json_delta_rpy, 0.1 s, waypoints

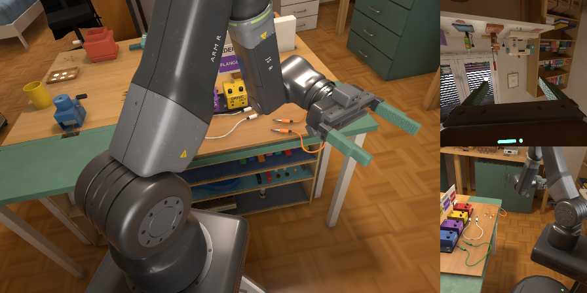R 257 -346 301, -68 -73 -7, 73 -68 -6, 110. Camera -105 -208 631, 66 27 -70, 26 -96 -13

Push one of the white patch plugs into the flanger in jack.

{"arm": {"position": {"x": 0.1, "y": 0.0, "z": -9.0}}}
